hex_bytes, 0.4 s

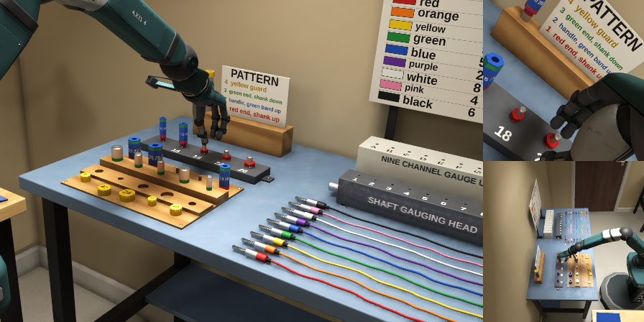R -49 423 1171, 5 100 8, 58 -9 81, 26, tips 15 26 124, 24 67 125, 6 67 125. Base. Camera 505, 2 38 92, 100 -5 0

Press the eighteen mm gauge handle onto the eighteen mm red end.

49B5AC77885C7C792EBAB800800800800800800800800800800800800
